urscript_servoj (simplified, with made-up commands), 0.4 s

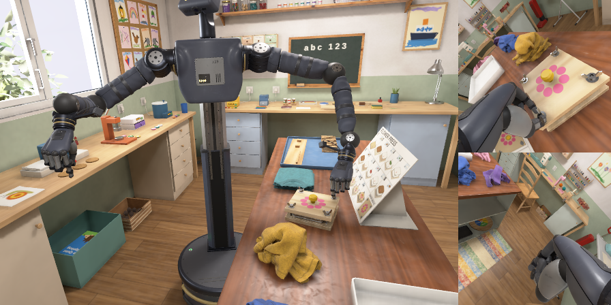R joints 27 57 -17 91 53 -66 11, 578 -445 294, 0 -1 -100, 100 0 0, 0, tips 21 44 80, 17 48 125, 6 43 74, -10 40 66, -22 39 60. L joints 51 72 -103 76 -18 20 82, 430 461 73, 0 0 -100, -80 61 0, 1, tips 24 -36 124, 16 -60 125, 7 -44 67, -10 -42 59, -22 -41 54. Torso joints 885. Base. Camera 1413 5 629, -94 4 -34, 6 100 -5
right: servoj([0.4679, 0.9870, -0.2985, 1.5898, 0.9217, -1.1603, 0.1935])
right: rq_move(255)
right: set_thumb([0.021, 0.044, 0.080])
right: set_index([0.017, 0.048, 0.125])
right: set_middle([0.006, 0.043, 0.074])
right: set_ring([-0.010, 0.040, 0.066])
right: set_little([-0.022, 0.039, 0.060])
left: servoj([0.8966, 1.2570, -1.7998, 1.3182, -0.3108, 0.3443, 1.4338])
left: rq_move(253)
left: set_thumb([0.024, -0.036, 0.124])
left: set_index([0.016, -0.060, 0.125])
left: set_middle([0.007, -0.044, 0.067])
left: set_ring([-0.010, -0.042, 0.059])
left: set_little([-0.022, -0.041, 0.054])
set_torso([0.885])
set_base([0.000, 0.000, 0.0000])

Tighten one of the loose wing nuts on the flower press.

right: servoj([0.4681, 0.9869, -0.2982, 1.5882, 0.9229, -1.1599, 0.1920])
right: set_middle([0.006, 0.044, 0.074])
right: set_ring([-0.010, 0.040, 0.067])
left: servoj([0.9060, 1.2225, -1.7899, 1.2385, -0.3609, 0.4960, 1.3477])
left: rq_move(255)
left: set_thumb([0.015, -0.041, 0.122])
left: set_index([0.017, -0.052, 0.123])
left: set_ring([-0.010, -0.041, 0.059])
left: set_little([-0.021, -0.041, 0.054])
set_base([0.000, 0.000, 0.0002])
